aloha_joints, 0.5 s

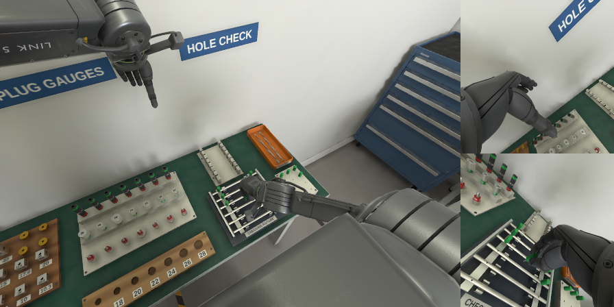R joints -17 49 -25 128 1 -58 53, 366 -235 932, 7 0 -100, 100 1 7, 5, tips 11 30 105, 18 48 105, 3 47 106, -8 34 55, -18 33 50. L joints 120 5 -110 84 -95 69 -99, 562 -64 1278, 0 0 -100, -100 0 0, 81, tips 13 10 103, 18 -89 104, 3 -90 105, -11 -90 102, -24 -88 86. Torso joints 892. Base. Head -29 52. Camera 120 -38 1556, 54 -30 -79, -48 -88 0
[2.099, 0.096, -1.921, 1.473, -1.659, 1.203, -1.728, 1.00, 0.013, 0.010, 0.103, 0.018, -0.089, 0.104, 0.003, -0.090, 0.105, -0.011, -0.090, 0.102, -0.024, -0.088, 0.086, -0.291, 0.862, -0.439, 2.240, 0.017, -1.020, 0.918, 0.07, 0.011, 0.030, 0.105, 0.018, 0.048, 0.105, 0.003, 0.047, 0.106, -0.008, 0.034, 0.055, -0.018, 0.033, 0.050, 0.892, 0.000, 0.000, 0.000, -0.499, 0.901]

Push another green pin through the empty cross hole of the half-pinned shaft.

[2.098, 0.094, -1.921, 1.472, -1.660, 1.202, -1.726, 1.00, 0.013, 0.010, 0.103, 0.018, -0.089, 0.104, 0.003, -0.090, 0.105, -0.011, -0.090, 0.102, -0.024, -0.088, 0.086, -0.213, 0.694, -0.572, 2.201, -0.114, -1.105, 0.901, 0.00, 0.013, 0.037, 0.103, 0.018, 0.042, 0.103, 0.004, 0.046, 0.105, -0.008, 0.034, 0.055, -0.018, 0.033, 0.049, 0.893, 0.000, 0.000, 0.000, -0.498, 0.900]
